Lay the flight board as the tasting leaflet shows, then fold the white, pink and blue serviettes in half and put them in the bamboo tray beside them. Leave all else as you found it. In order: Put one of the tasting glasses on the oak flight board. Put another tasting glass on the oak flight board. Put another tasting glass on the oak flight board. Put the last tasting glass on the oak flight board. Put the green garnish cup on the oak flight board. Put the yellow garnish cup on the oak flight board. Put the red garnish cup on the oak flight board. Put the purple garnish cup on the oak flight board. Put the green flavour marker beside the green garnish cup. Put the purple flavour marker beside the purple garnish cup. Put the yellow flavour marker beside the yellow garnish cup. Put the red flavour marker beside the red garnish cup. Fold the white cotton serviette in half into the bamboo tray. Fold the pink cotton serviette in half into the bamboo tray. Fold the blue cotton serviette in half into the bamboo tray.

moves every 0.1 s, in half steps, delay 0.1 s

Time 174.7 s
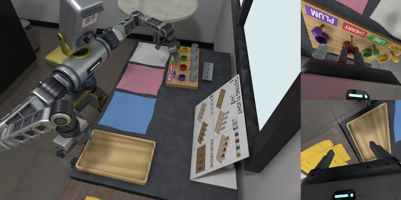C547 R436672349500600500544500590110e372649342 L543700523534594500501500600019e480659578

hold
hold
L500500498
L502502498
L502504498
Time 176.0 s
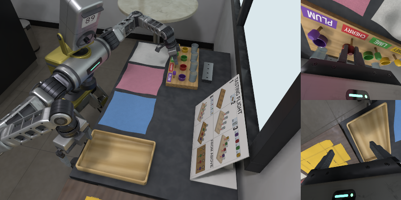C547 R436672349500600500544500590110e372649342 L544704522534594499501500600019e480660578

L500508500
hold
hold
hold
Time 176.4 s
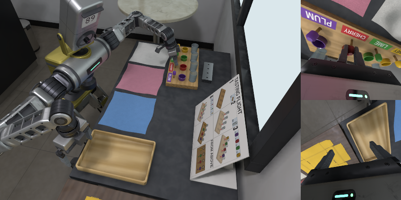C547 R436672349500600500544500590110e372649342 L544705522534594499501500600019e479660578

L500504500
L500508500
L500508500
L500508500
L500508500
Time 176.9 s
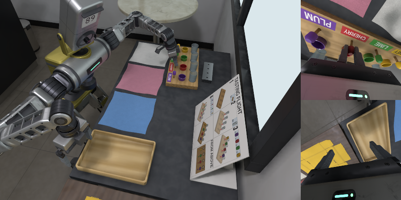C547 R436672349500600500544500590110e372649342 L544707522534594499501500600019e479660578

L500508500
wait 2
L500504500
L500500500
hold
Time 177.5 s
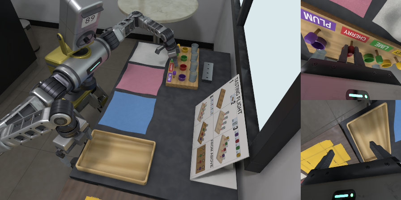C547 R436672349500600500544500590110e372649342 L544707522534594500501500600019e479660578

hold
L500500500500500500521
hold
hold
hold
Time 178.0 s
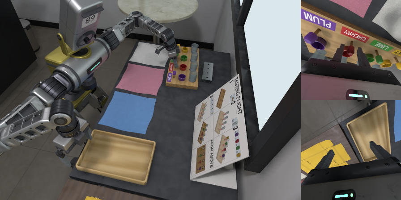C547 R436672349500600500544500590110e372649342 L544707522534594499501500600040e479660578

hold
hold
L498490502
L496476501
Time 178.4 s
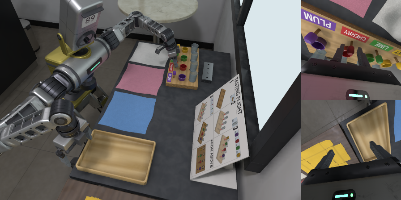C547 R436672349500600500544500590110e372649342 L544707522534594500501500600040e479660578

L496462501
L494450501
L489446502
L483446503500500500508
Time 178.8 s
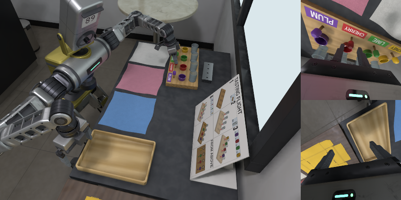C547 R436672349500600500544500590110e372649342 L542698523534594499501500600040e479659578

L472452508
L462458510500500500506
L458464509
L460468510
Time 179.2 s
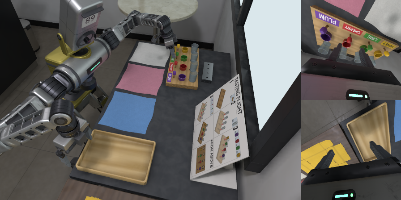C547 R436672349500600500544500590110e372649342 L535687524534594499501500600054e476661580

L468476507
L479484505
L489492502
L496498501500500500503
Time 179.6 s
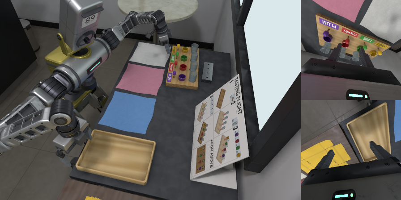C547 R436672349500600500544500590110e372649342 L530682526534594499501501600054e475662580

hold
hold
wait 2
B497500500
B488500500
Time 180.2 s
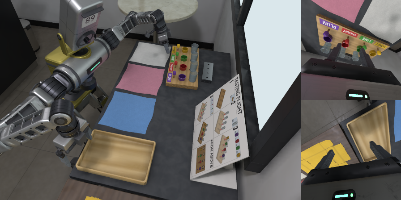C547 R436672349500600500544500590110e372649342 L529682526534594499501501600057e474662580

B475500500
B463500500
B453500500
B445500500
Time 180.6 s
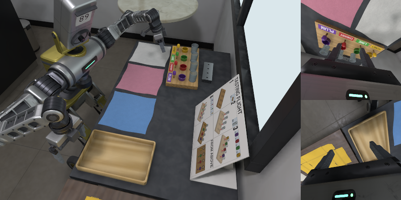C547 R427672353500600500544500590110e363649347 L520682530534594499501500600057e466662585

B440500499
B438500499
B439500500
B443500500
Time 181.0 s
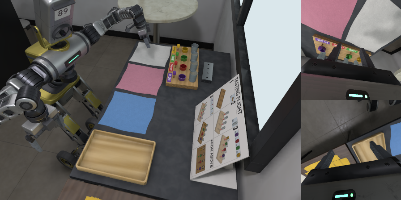C547 R404672364500600500544500590110e339649358 L497682541534594499501500600057e442662596

B450500500
B459500500
B469500500
B481500500
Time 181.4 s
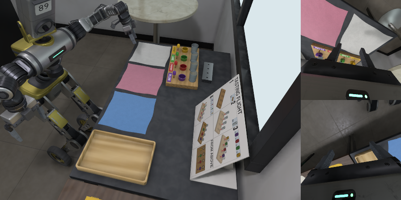C547 R383672374500600500544500590110e319649368 L476682552534594499501501600057e422662606

hold
B500500506
B501500516
B500500527
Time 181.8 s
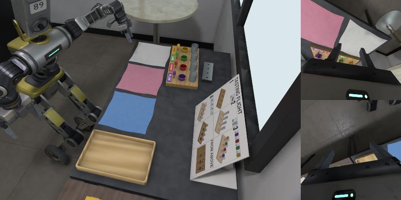C547 R380672377500600500543500590110e315649370 L472682554534594499501500600057e417662609

L500500502 B500500537
R502500500500498500500 L500500502 B500500546
B499500555
R502500502 B499500562
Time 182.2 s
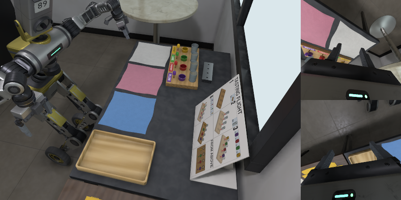C547 R395672381500600500530500595110e335649366 L463682570534594504488500599057e398662617

B500500568
L500500500 B500500572
B500500575
B500500577
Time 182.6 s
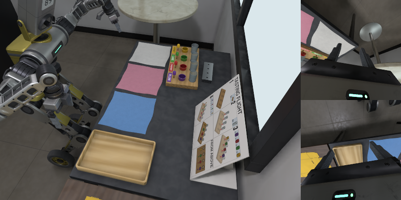C547 R416672391500600500512500599110e356649365 L447682589533594510469501595057e378662623

B500500577
B500500575
B500500572
B500500568
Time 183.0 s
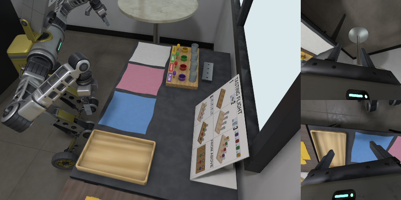C547 R441672412500600500486500599110e394649372 L419682611529594518445501584057e340662625

B500500563
B500500556
B500500547
B500500538
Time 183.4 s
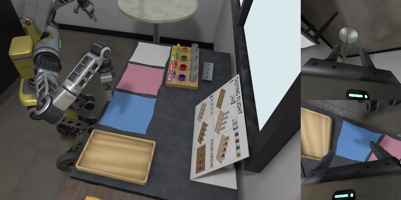C547 R455672430500600500467500595110e415649381 L396682621525594523431501572057e317662621

R500500498 B500500528
L502500500 B500500518
R498500498 L504500499
L502500498 B507500501
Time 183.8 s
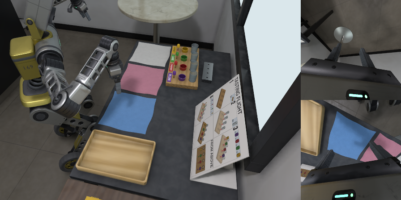C547 R459672438500600500460500592110e422649385 L387682624523594525426501567057e310662619

B521500500
L502502502500500502500 B536500500
B547500500
B554500501
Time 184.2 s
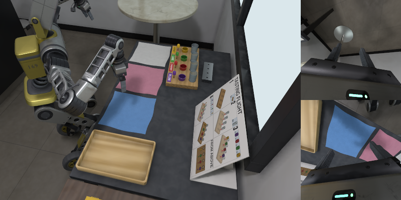C547 R467672441500600500460500592110e429649388 L394682627523594525425500567057e318662622

R502500500 B556500501
B554500501
B546500501
B535500500
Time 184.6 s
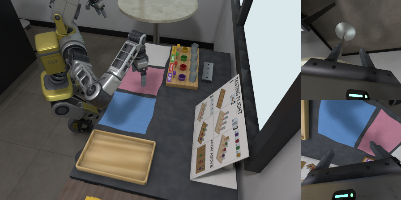C547 R490672451500600500460500592110e452649398 L417682637522594525425500566057e340662632

B521500500
hold
hold
hold
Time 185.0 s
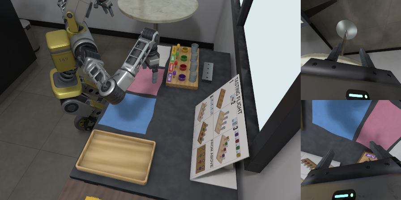C547 R499672455500600500460500592110e462649402 L426682641522594525425500566057e349662636

hold
hold
hold
R500502514500496500500 L513502492498498500500
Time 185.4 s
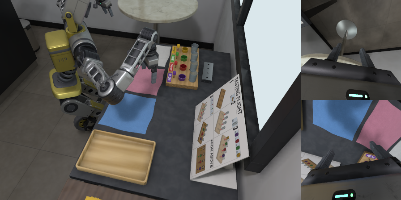C547 R499672455500600500460500592110e462649402 L426682641522594525425500566057e349662635

R499506532500492500494 L529502484498496502500
R500510549500486500500 L544504477495492503500
R500512561500482500494 L558504467493490503500
R500512575500478500500 L569506461491490503500
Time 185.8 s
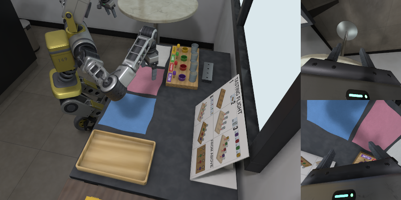C547 R499674465500600500451500587098e466644406 L435683636519595523422501562057e359655639

R500514585500476500494 L578506456491488505500
R500516589502474500500e538450551 L583508453491486505500
R500516589502474500494 L583508453491486505500
R500514589500474500500 L581506452491488503500e592458493
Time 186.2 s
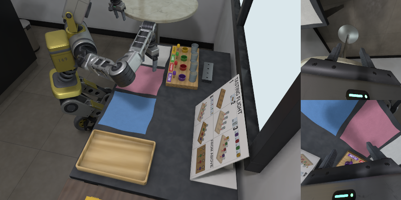C547 R499677481500600500437500578086e473636414 L451684627514597519416501555057e374646641

R499516591500474500494 L583506453491488503500e594462485
R500516589502474500500 L582506455491486505500e592472481
R500516589502474500494 L582506455491486505500e593480475
R500514589502474498500 L583504453491488503500e590484468
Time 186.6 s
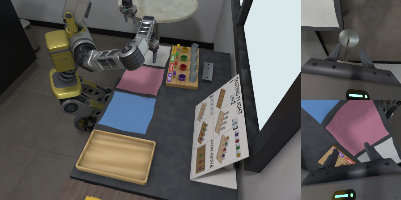C547 R499681501500600499423500564074e482627429 L469686617508599514411501545057e396638638

R500514589502476498494 L583506453491488503500e585490463
R500516589502476500500 L583506453491488503500
R500516589500474500494 L583506453491488503500
R502516589500474500500 L583506453491486505500
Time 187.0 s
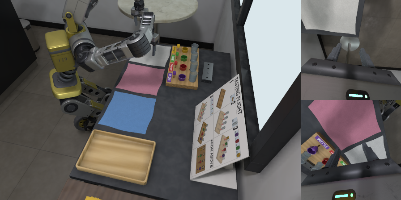C547 R498685524500600499411500545062e490625453 L490687605504600507406501535057e421636627

R500518589502474500495e512502585 L580508454491486505500
R500524585502474500500 L578514456491488503500
R499532579500478500500 L571524461492490501500
R500544553500486498500 L547540475496492501500
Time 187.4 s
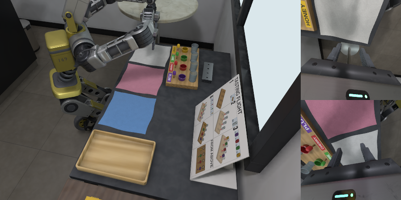C547 R498689541499600499404500529057e492626468 L506690596500600501404500527057e434638616

R500552524502492498500 L522550489
R501544506 L507542497
R500528500 L502528500
R500512500 L500514502
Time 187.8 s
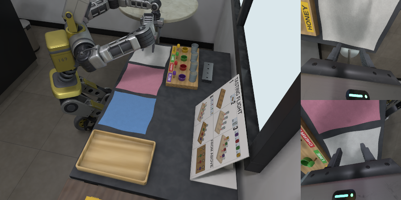C547 R498699546500600500403500524057e494631475 L510699593500600500403499524057e441644611

R500504500
hold
hold
R500510500 L500510500498500500500e500498500
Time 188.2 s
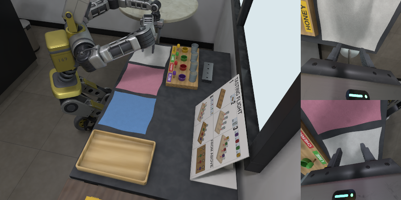C547 R498700546500600500403500524057e494632475 L510700593500600501403500524057e441645611

R500524500 L500524500
R498534500e503510509 L500534500
R498540500e503510507 L498540502
R498544500500502500500 L498542502
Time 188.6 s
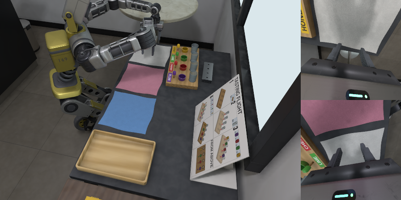C547 R498706546500600500403500524057e494634476 L510706593500600500403500524057e441646612

R500544500 L500542500
R500542500 L500542500
R500538500 L498538500
R498528500 L498528500
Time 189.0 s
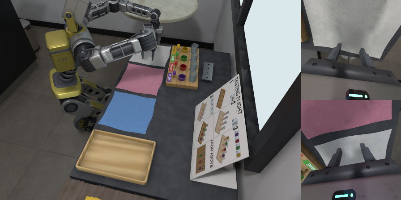C547 R498716546500600500403500525057e496639478 L510716593500600500403500524057e441652612

R498516500 L500518502
R498512500 L500514500
R500510500 L500510500
R502506500 L500504500
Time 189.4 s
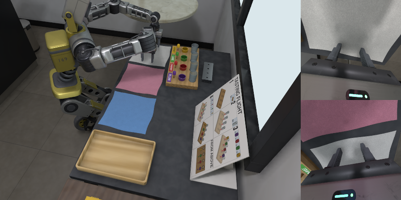C547 R498719546500600500403500525057e496640478 L510719594500600500403500524057e441653613

hold
R500500500500500500497 L500500500500500500497
hold
hold
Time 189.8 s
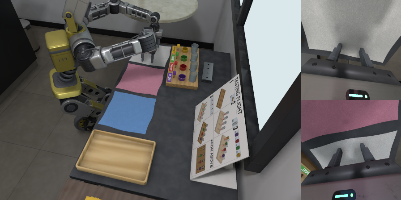C547 R498719546500600500403500525054e496641478 L510719594500600500403500524054e441654613

hold
hold
R500502500 L500502500
R500502500500500500494 L500502500500500500494
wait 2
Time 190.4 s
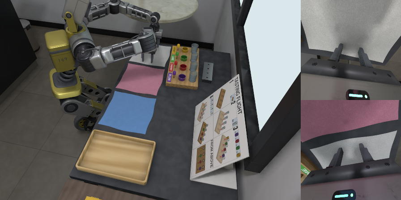C547 R498720546500600500403500525048e496641478 L510720594500600500403500524048e441654613

hold
R500502500500500500494 L500502500500500500494
hold
R500502500500500500493 L500502500500500500494
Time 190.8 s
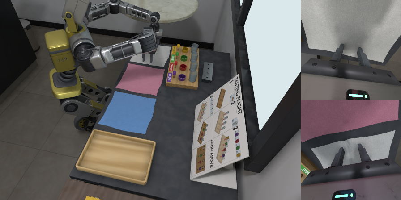C547 R498720546500600500403500525043e496641478 L510720594500600500403500524042e441654613

hold
R500502500500500500494 L500502500500500500494
hold
R500502500500500500494 L502502500498500500493
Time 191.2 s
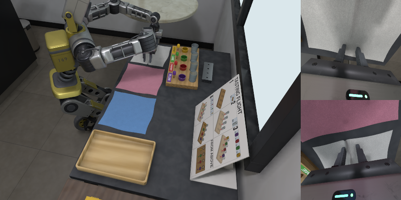C547 R498720546500600500403500525030e496641478 L510720594500600500403500524030e441654613

hold
R500502500500500500497
R500502500500500500493 L500502500500500500494
hold
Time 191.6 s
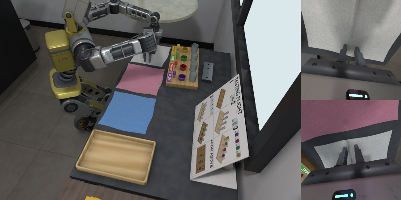C547 R498720546500600500403500525018e496641478 L510720594500600499403500524018e441654613

hold
R502502500500500500494 L500502500500500500494
hold
hold
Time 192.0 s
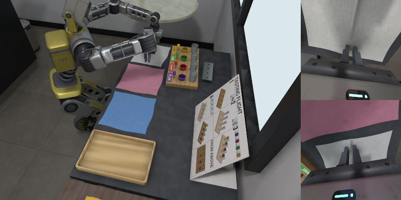C547 R498720546500600500403500525012e496641478 L510720594500600499403500524012e441654613

R500502500500500500496 L500502500500500500496
hold
R500502500500500500497 L500502500500500500497
hold
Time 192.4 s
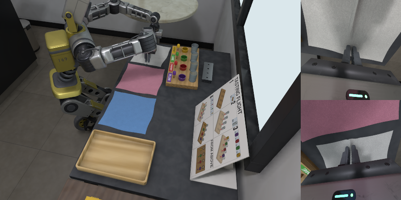C547 R498719546500600500403500525002e496641478 L510720594500600500403500524000e441654613

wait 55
L502496500
L502490500500500500520
L500488500
L500488500500500500540
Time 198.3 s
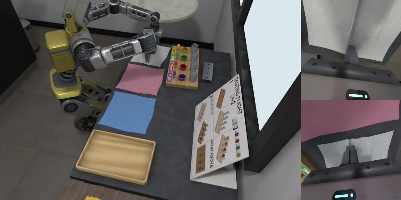C547 R498719546500600500403500525002e496641478 L510718593500600500403500525017e441653613

L499492496500500500530
L498496489
L498498488
L500500490
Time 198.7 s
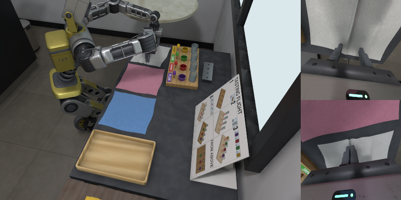C547 R498719546500600500403500525002e496641478 L509717592500600500403500524050e441652613

L499506494
L498512498
L500512500
L500510500
